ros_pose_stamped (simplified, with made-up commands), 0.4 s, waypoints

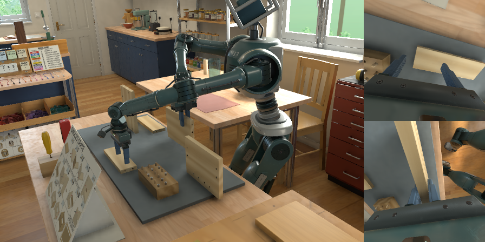R 355 98 158, -1 0 -100, -86 -51 0, 18. L 625 263 84, 2 -2 -100, 53 -85 3, 90. Base. Camera 320 1534 737, 3 -93 -37, -100 -1 -5
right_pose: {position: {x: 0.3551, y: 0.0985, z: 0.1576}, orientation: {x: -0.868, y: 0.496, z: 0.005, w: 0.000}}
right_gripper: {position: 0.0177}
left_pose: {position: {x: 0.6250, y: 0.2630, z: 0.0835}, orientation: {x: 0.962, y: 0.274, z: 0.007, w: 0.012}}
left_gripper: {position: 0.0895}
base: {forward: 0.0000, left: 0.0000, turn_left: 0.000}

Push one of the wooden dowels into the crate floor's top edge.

right_pose: {position: {x: 0.3596, y: 0.0809, z: 0.2246}, orientation: {x: -0.828, y: 0.527, z: 0.127, w: 0.145}}
right_gripper: {position: 0.0004}
left_pose: {position: {x: 0.6249, y: 0.2630, z: 0.0837}, orientation: {x: 0.962, y: 0.274, z: 0.008, w: 0.012}}
